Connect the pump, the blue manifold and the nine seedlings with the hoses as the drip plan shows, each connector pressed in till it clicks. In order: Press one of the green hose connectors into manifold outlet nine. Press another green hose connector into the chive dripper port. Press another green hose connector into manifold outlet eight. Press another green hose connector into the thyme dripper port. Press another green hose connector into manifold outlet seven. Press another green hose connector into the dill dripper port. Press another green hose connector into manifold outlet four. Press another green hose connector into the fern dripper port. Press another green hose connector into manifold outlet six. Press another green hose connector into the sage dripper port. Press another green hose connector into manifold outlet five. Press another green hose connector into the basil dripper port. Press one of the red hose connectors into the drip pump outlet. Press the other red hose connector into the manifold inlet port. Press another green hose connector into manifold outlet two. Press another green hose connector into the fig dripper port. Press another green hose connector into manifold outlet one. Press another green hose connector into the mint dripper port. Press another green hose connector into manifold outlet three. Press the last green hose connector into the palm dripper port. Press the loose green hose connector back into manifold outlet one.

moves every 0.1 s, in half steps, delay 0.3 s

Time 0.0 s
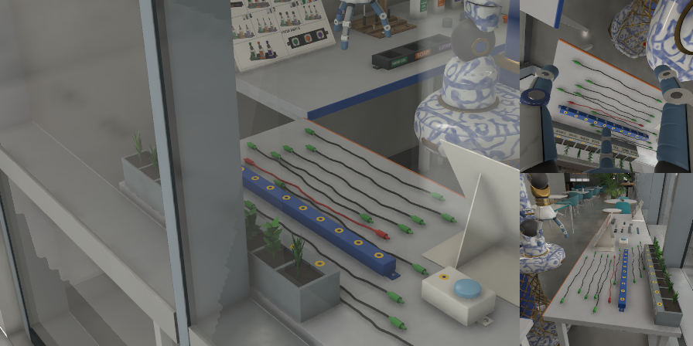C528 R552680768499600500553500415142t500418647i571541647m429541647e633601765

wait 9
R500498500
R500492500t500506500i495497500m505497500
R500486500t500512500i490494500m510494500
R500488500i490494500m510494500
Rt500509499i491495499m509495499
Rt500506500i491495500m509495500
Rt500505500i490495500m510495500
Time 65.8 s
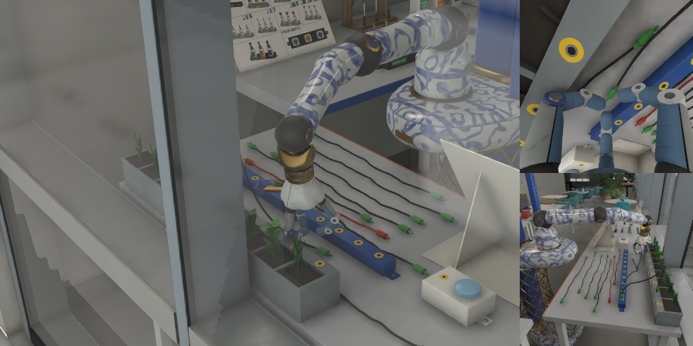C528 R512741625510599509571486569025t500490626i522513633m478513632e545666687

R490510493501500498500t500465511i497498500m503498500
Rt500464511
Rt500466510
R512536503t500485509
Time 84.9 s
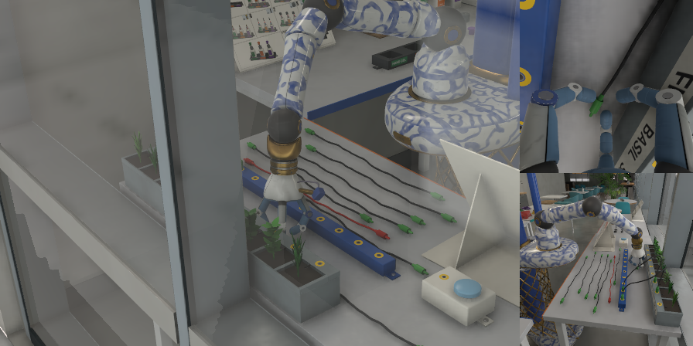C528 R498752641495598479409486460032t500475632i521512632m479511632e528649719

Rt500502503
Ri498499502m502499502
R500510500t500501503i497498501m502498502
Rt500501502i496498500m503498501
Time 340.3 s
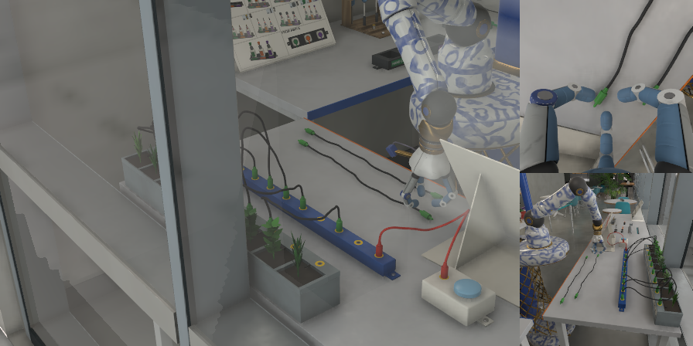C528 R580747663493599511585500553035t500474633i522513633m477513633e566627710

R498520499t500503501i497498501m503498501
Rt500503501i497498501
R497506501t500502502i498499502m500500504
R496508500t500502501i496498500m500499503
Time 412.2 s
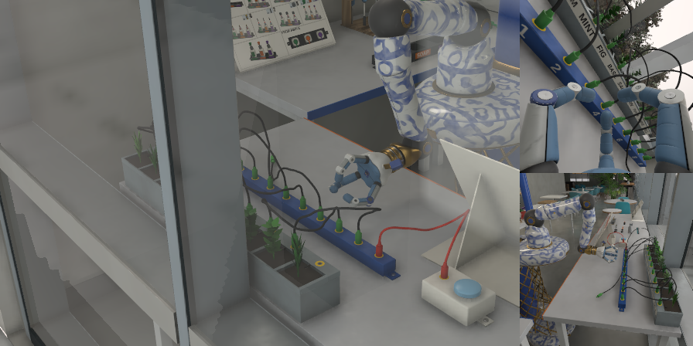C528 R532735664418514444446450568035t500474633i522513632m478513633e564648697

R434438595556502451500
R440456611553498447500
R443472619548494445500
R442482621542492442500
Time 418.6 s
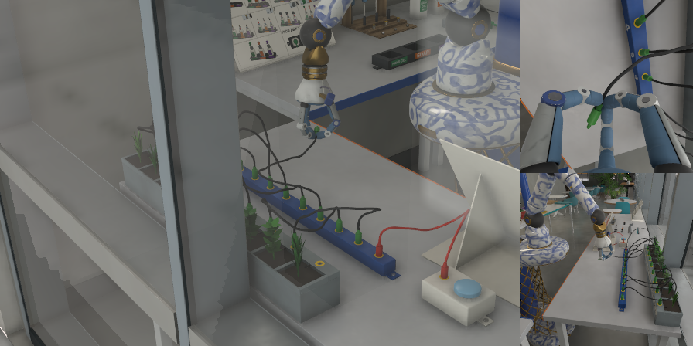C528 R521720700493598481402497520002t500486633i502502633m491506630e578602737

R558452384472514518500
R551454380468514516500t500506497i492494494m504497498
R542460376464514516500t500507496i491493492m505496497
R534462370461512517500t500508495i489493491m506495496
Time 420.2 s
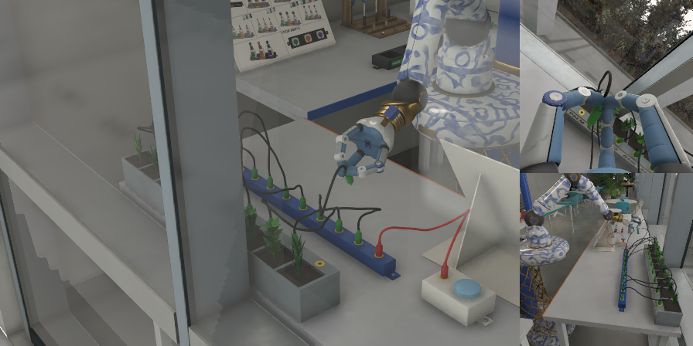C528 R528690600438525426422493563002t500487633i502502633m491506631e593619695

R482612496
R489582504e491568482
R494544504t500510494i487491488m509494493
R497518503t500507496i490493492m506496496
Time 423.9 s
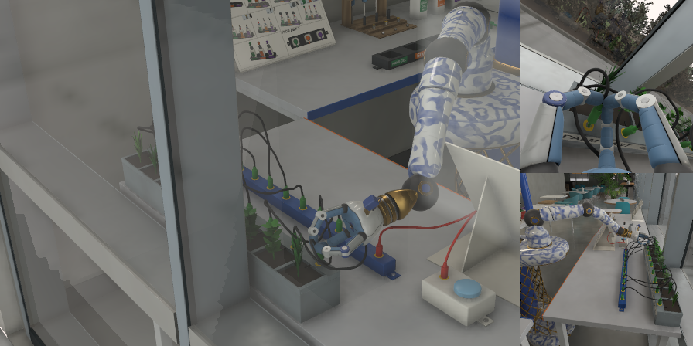C528 R512723587411518459457491590003t500486633i502503634m491507632e592665676

R488512501
R488516501
R490514502
R493512501
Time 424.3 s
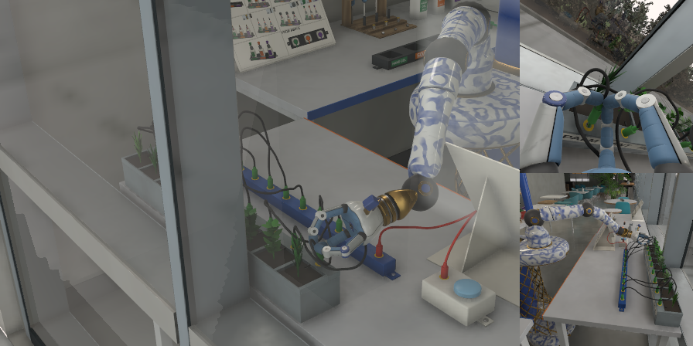C528 R512724587411518459457491590003t500486633i502503634m491507632e591666676

R497514503t500507496i491493492m505496496
R505512504496500498500t500508495i490492491m506495495
R511508510493500497500t500509494i488492489m507494494
R521506512490500493500t500510493i487491488m508494493
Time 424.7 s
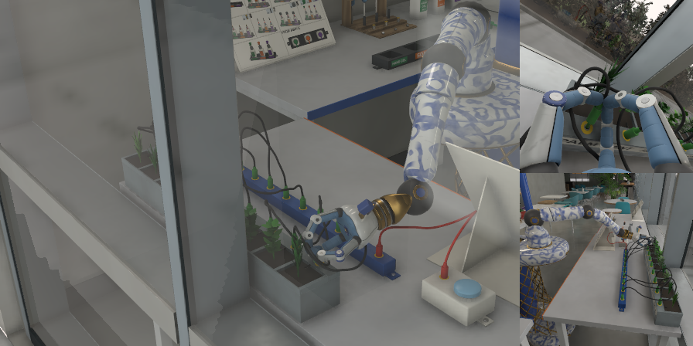C528 R509726588410518459457491590003t500486633i502503634m491507632e590669676

R526506514488500492500t500511493i486490487m510493492
R523508513492500494500t500511492i486490486
R516510509495500496500
hold
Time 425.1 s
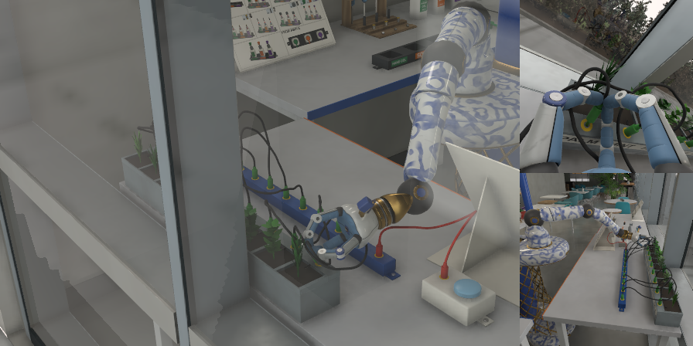C528 R511725589411518459457497590002t500486633i502503634m491507632e591666676

Rt500511493
R503506499
hold
hold
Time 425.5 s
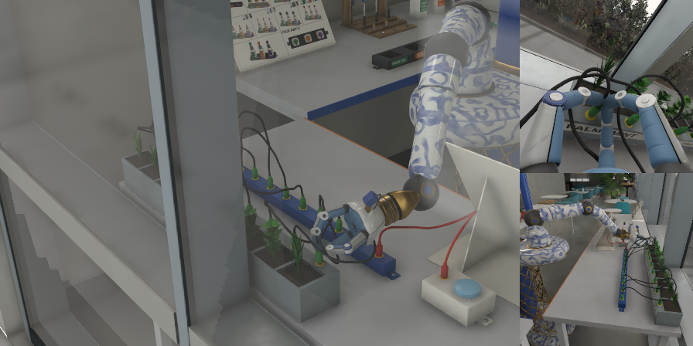C528 R514726591411518458457502590002t500487633i502502634m491506632e591662676

hold
R502506496526494516500
R501506494552490531500
R502506492564488538500
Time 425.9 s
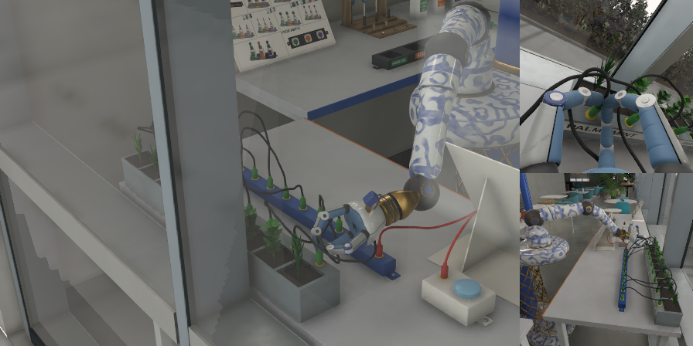C528 R514726591411518458457503590002t500487633i502502634m491506632e592662676

R501506494561488535500
R499506497542492524500
hold
R499508502
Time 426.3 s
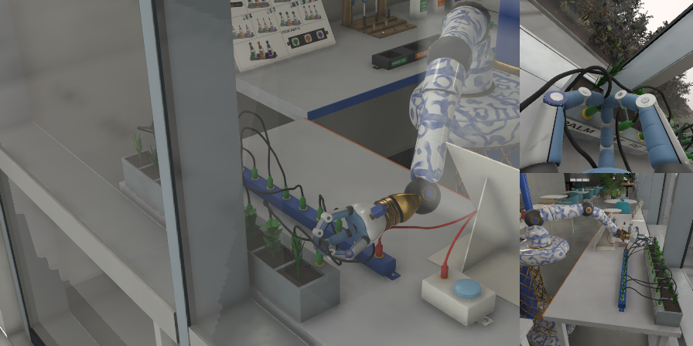C528 R514726590411516458455476586001t500487633i502502634m491506632e594665675

hold
hold
R500506504t500516489i480487479m516490485
R503504508t500521484i474484469m522486477
R501506507t500520483i474484468m522486476
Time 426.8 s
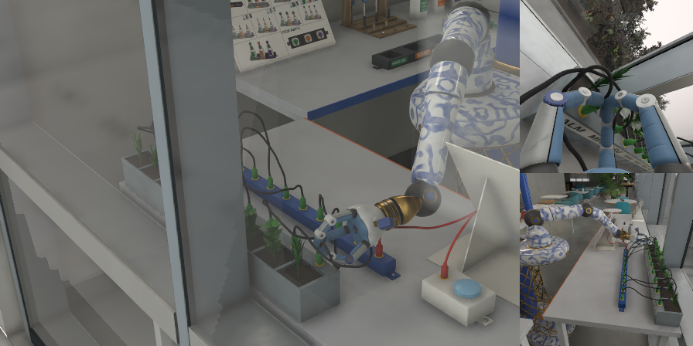C528 R514725589411513457456451576001t500487633i502502634m491506632e595666675

R501510503i476484470m522487475
R499516502t500519485m522487475
R499522502i477484471
R499524502
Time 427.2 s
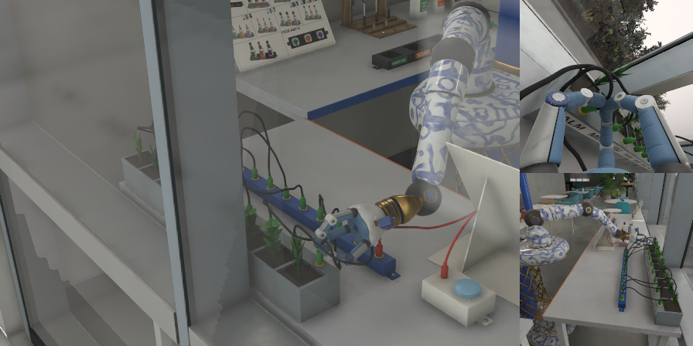C528 R515725590411513457456451576000t500490631i499502632m492505632e595665675

R499526502
R499526502m523486474
hold
hold
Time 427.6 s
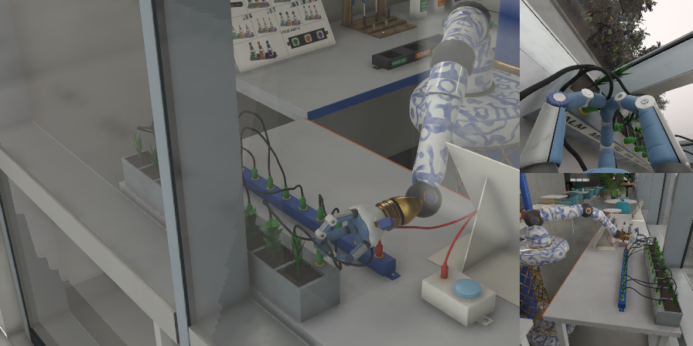C528 R515726590411512457457452576000t500491632i500503632m492506632e595666675

R497510501
R498498499
R498496499i477483470
R499498497t500519484
R498512499
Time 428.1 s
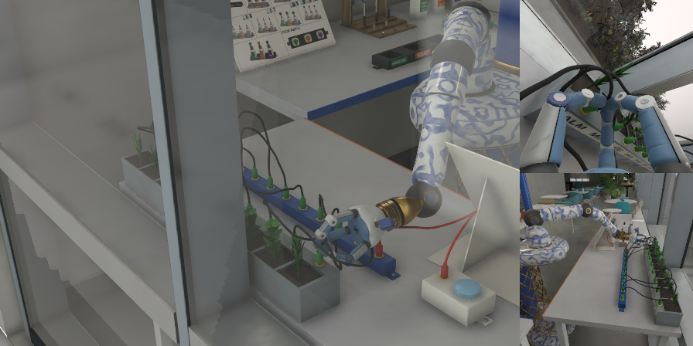C528 R515726590411513457457451576000t500491632i500503633m492506632e595666675

R498526499
hold
R500520500
hold
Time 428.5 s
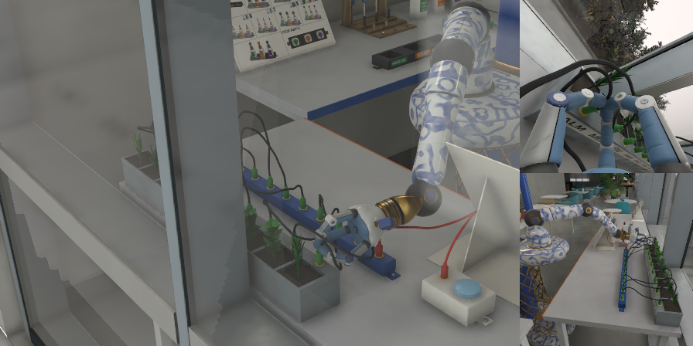C528 R515726589411513457456451576000t500491632i499503633m493505632e595666675

hold
hold
R499506502t500516486i479485474m520487477
R499500502t500510492i489490486m513491487
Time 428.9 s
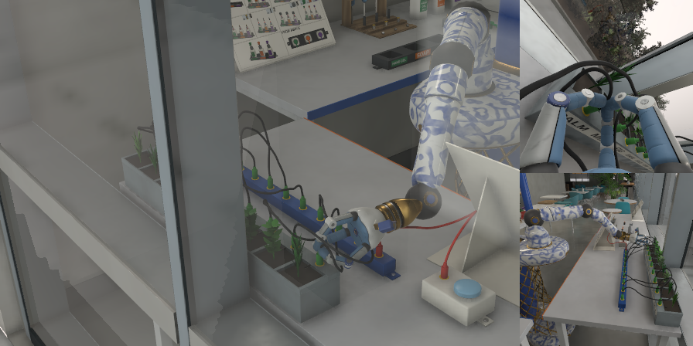C528 R515727589411513457457451576000t500491632i499504632m493506632e595668675

R499496502t500497499i507501498m498499498
R499492502t500488501i519507500m489505500
R500492500t500481501i526511500m483508500
Rt500481502i529512500m484506502
Rt500490500i527511501
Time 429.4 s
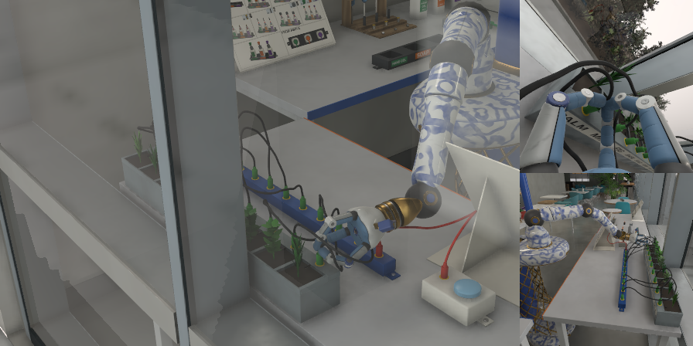C528 R515727589411514457456451575000t500490632i500504632m493506632e595666675

Rt500499500i520504504
Rt500503500i508500503
Rt500503500
Rt500502500i498498501
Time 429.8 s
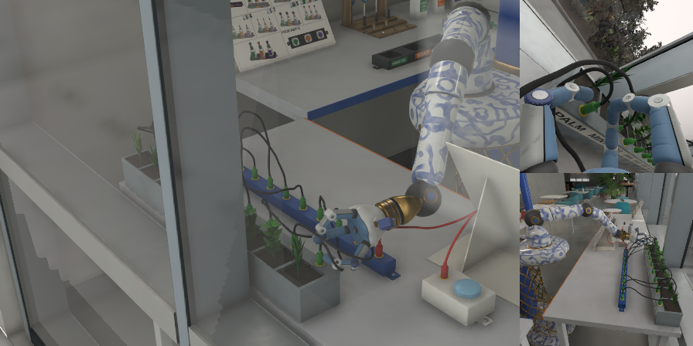C528 R515726589411513457456451575028t500470633i515513630m489513630e595666675

hold
R501498503500494500500
R504496506500486500500
R510494511500478500500
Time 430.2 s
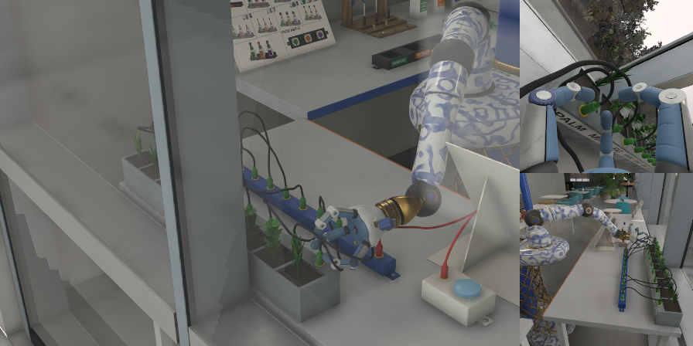C528 R515726589411514457456451575036t500474633i523513633m478513633e595666675

R517494516500472500500
R525490527500468500500
R533488539500466500500
R544486553500468500500e502434519
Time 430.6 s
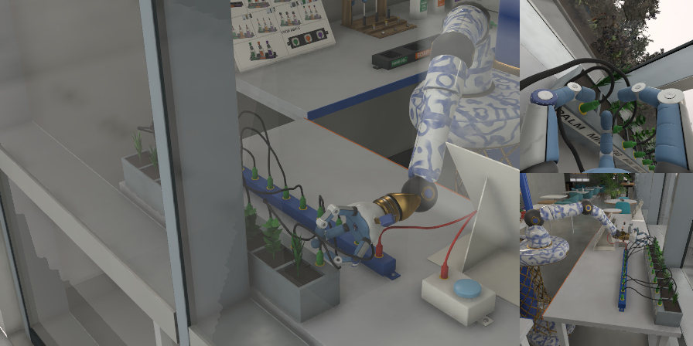C528 R515725590414513451452451572035t500474633i523513633m478513633e595660675

R554484565500472500500
R564478576500478500500
R568472586500482500500
R575466596500488500500
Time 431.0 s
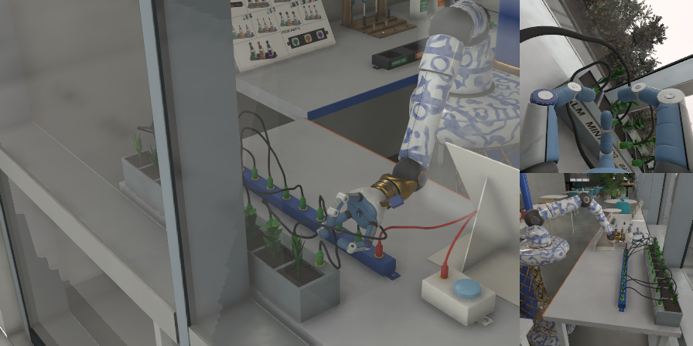C528 R523723597429513431435451558035t500474633i523513633m478513633e594647678

R577460601500492500500t500499500i501501500m499501500
R561442605508496493500t500493501i506504501m494503501e529404555
R537420610521500483500t500494501i501501500m499501500e533366597
R522404614535500472500t500492501i505503501m495503501e538338652
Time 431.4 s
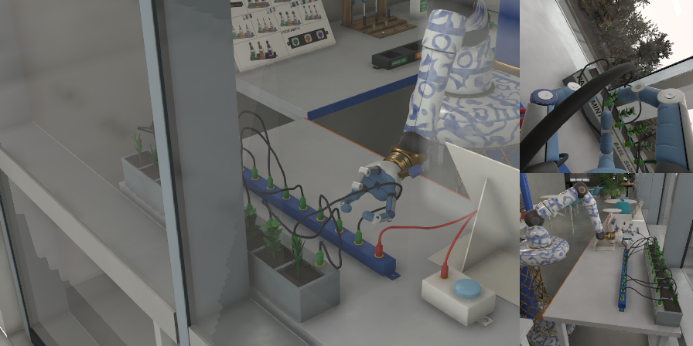C528 R535718612438514423428451549035t500474633i523513633m478513633e597633684

R522396620545500464500t500492503i501501501m499501501
R517398629550500459500t500495501i504502502m495502502
R505412619547500460500t500496506i508504509m496508507
R512434603536500470500t500495508i508505509m495507508
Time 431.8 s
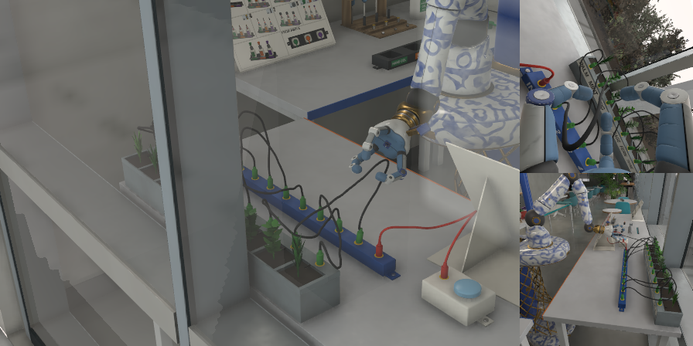C528 R543707632440524423425451543043t500470633i526515633m475515633e602610701

R515464567519502487500
R510488531
R504496511
R499498502503500499500m501499499
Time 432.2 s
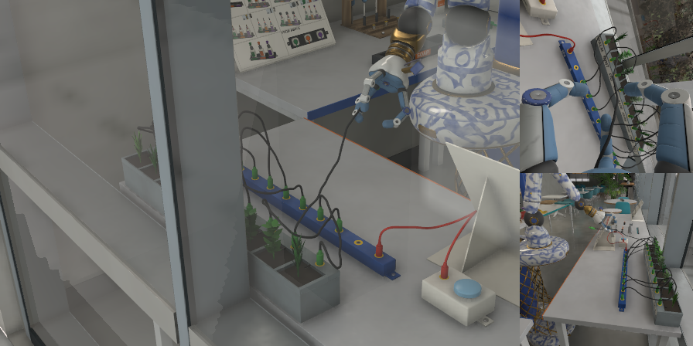C528 R548689657452560435412461528058t500463638i532518639m467519639e613589741

hold
hold
hold
hold
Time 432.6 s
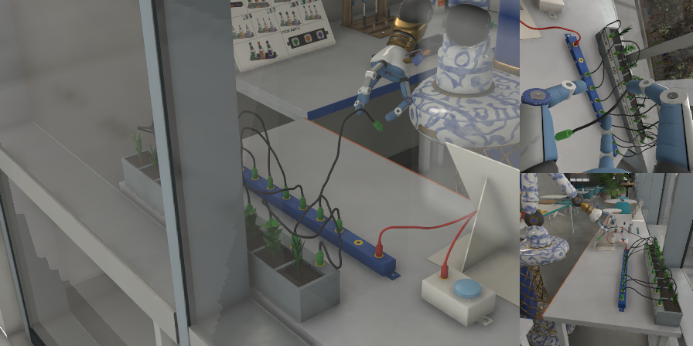C528 R550687664454564439411462527067t500459643i536521643m463521644e615588746

hold
hold
hold
hold
